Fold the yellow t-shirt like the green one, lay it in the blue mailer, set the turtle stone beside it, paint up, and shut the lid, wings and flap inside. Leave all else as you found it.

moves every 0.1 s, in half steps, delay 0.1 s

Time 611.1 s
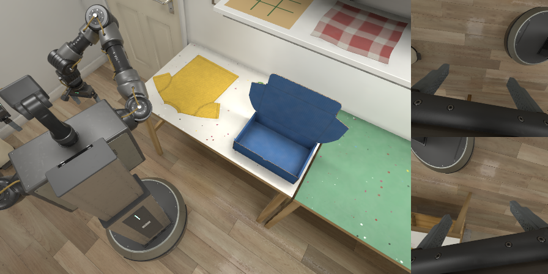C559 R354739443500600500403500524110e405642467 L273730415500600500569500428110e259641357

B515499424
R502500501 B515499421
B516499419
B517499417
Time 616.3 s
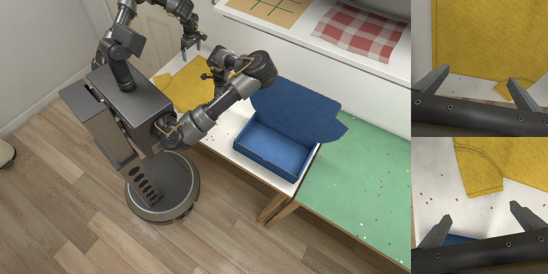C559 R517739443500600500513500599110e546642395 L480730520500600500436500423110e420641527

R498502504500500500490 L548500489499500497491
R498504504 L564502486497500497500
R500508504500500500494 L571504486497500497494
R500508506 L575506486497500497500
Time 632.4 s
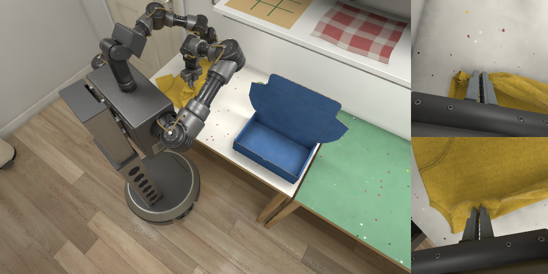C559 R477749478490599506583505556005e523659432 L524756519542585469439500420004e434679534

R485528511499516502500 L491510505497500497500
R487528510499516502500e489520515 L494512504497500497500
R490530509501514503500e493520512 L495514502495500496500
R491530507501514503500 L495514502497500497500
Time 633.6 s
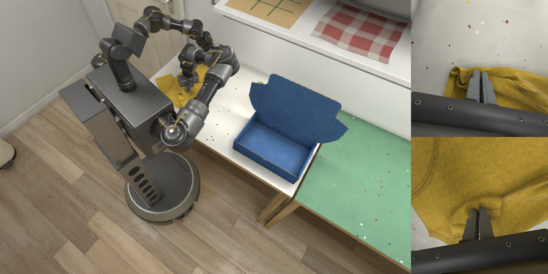C559 R472763482489599508592507539004e521670437 L522763521546582465440500420003e430685537

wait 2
R503492497 L503494499
R504484495499498497500 L504490495498500499500
R508476492499496497500 L507486494499500497500
R508474492499494497500 L507484494
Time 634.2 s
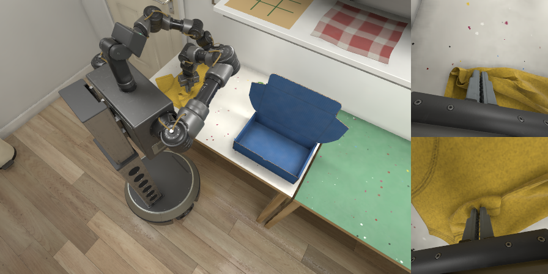C559 R473761481490599508591506540004e521667436 L522761520546582465440500420003e430684537

R513472490499496497500 L508482497499500497500
R514472488499496497500 L509484493
R514470486497494497500 L511484494499500497500
R516470487497494497500 L512486492499500497500
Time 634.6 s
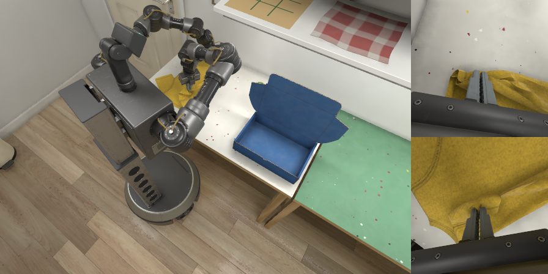C559 R475755479491599507590505543004e522662434 L524758519547581464439500420003e430683536

R517474485497494497500 L512488492497500497500
R520476484497494497500 L512490492
R522478483497494497500 L512492492
R522480483497492497500e507474483 L515494491499500497500
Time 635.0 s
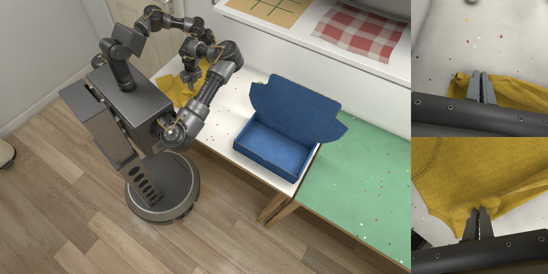C559 R480749476494600504588503548004e524658431 L527756517548579463439500420003e432683536

R523482481497492497500 L515498489497500497500
R524484480498490495500 L515500489497500497500
R526486480497490497500 L515498489497500497500
R526488478497490497500 L515498489497500497500
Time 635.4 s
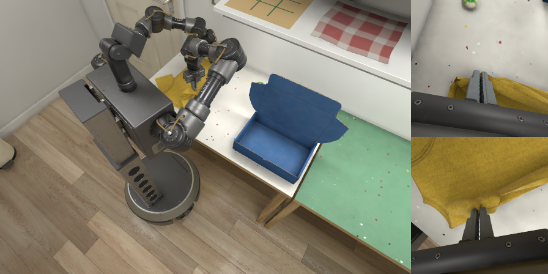C559 R485746472496600502584502554004e526653427 L530755515550578462439500421003e434684535

R526490478497492497500 L515500489497500497500
R526490480499492497500 L515502489497500497500
R523492481499492497500 L513502490497500497500
R523494481497492497500 L513502490
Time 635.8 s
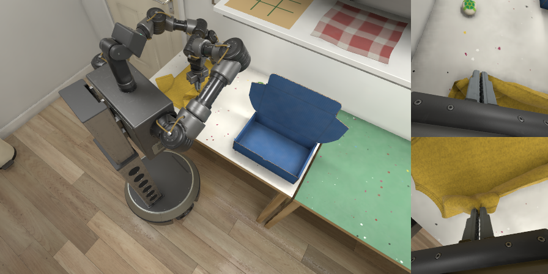C559 R490744468498600501581501558004e529651424 L533756513552576460439499421003e435686534

R520496482497494497500 L512502492499500497500
R516498487499496497500 L509500493499500497500
R507502494 L505500498499498497500
R497504503500502500500 L500500500499498497500
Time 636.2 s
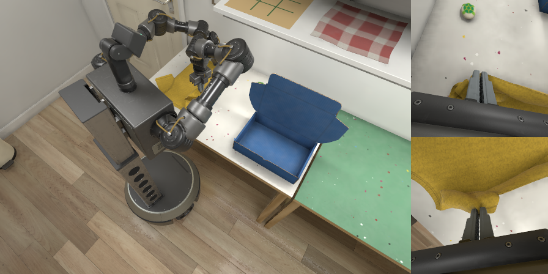C559 R493743465500600500579500561004e531650422 L535756512553575459439500421003e436687533

R488508508500504500500 L497500501499500497500
R485508511500506500500 L497500501497500497500
R484510513500506500500 L497500501
R486512514500508500500 L497502501499500497500
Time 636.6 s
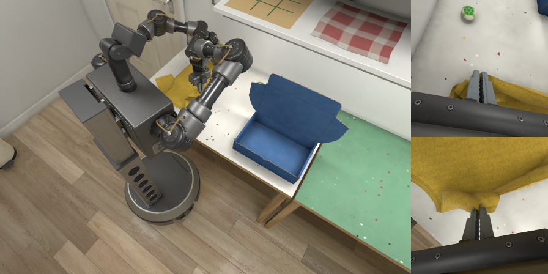C559 R491745467500600500581500559004e529652425 L535756512555573459440500420003e435688534

R484514513500508500500 L497500501499500497500
R485514511500508500500e485506515 L496502500497500497500
R485516511500506500500 L495500502497500497500
R486516512500508500500 L495502502497500497500
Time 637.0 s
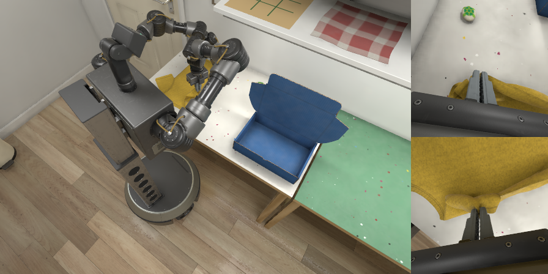C559 R488748470500600500584500554004e525654428 L534756512556571458440500420003e433690535

R485518511500508500500 L495502502497500497500
R487520510499506497500 L495504502497500497500
R487520510499506497500 L494502504497500497500
R487520510499506497500 L494502504497500497500
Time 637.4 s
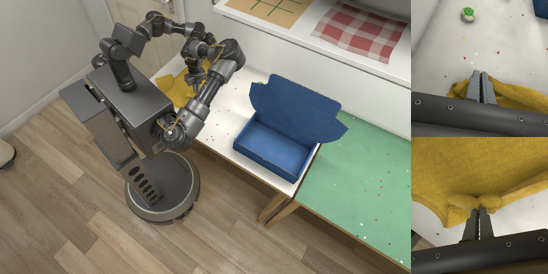C559 R485752472501600499587500549004e522657432 L533757513558569456440500420003e431691536

R490522509499506497500 L495504502498500495500
R491522507499506497500 L495506502
R493522506499506497500 L495506502497500497500
R493520506499504497500 L494504504
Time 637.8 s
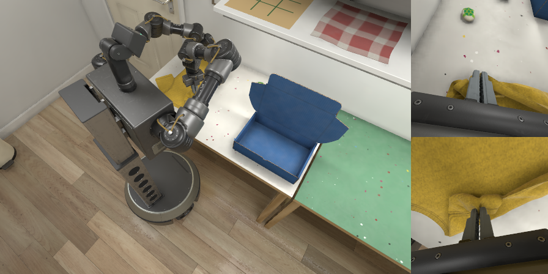C559 R483756474502600498589499546004e519661435 L532758513559567455440500420003e429693538

R494520504499504497500 L492506503497500497500
R494518504 L495504502
R495518502500504500500 L496506500499500497500
R497514503500504500500 L497504501e497496501
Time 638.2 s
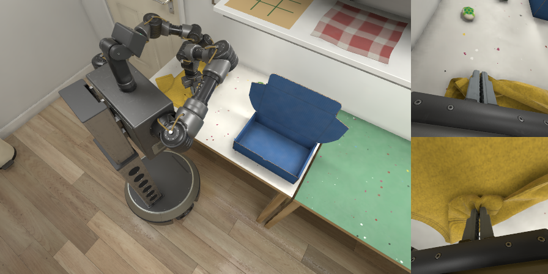C559 R482761475504600497590498544004e517664437 L531759514561565454440500420003e427695538

R499508502
hold
hold
hold
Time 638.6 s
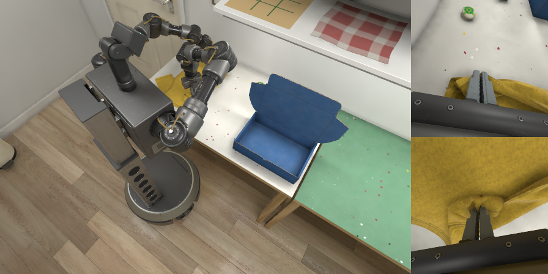C559 R481762475504600497591498542004e517665438 L530759514561565454440500420003e427695538

hold
L494500504
L489500506
L487500510
L487500510500500500510
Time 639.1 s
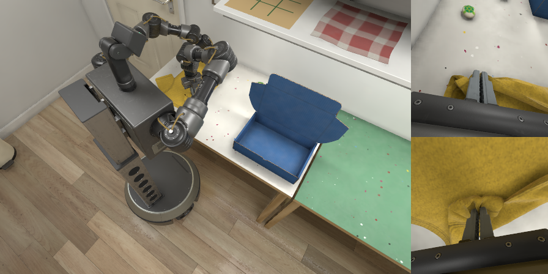C559 R481762475504600497591498542004e517665438 L528759516561565454440500420003e425694539

L490500509500500500507
L491498505500500500519
L491498505
L494498504500500500520
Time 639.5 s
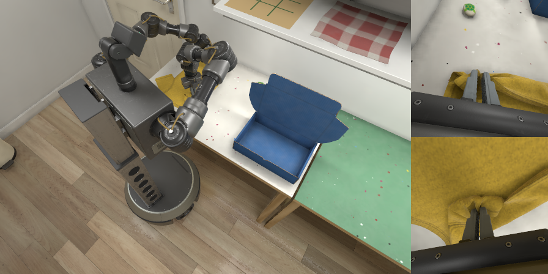C559 R481762475504600497591498542004e517665438 L526759517561565454440500420021e423694540

L494496504
L491494505500500500503
L485490511
L480488518
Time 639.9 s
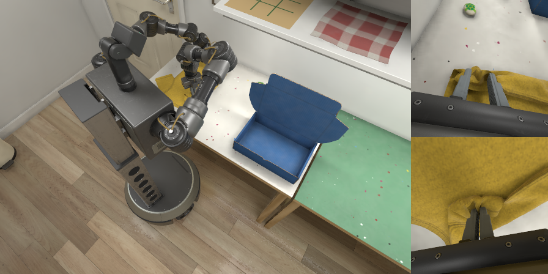C559 R481762475504600497591498542004e517665438 L525758518561565454440500420031e421694541

L476484520
L474482522500500500503
L473480519
L471478518503502503500
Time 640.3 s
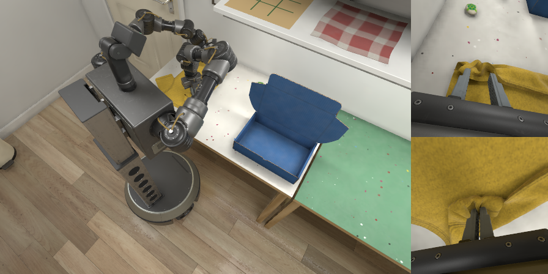C559 R481762475504600497591498542004e517665438 L519755523561564454440500420034e415691543

L471476518505502509500
L471476518508500512500
L472476515510500513500
L474474515510500513503
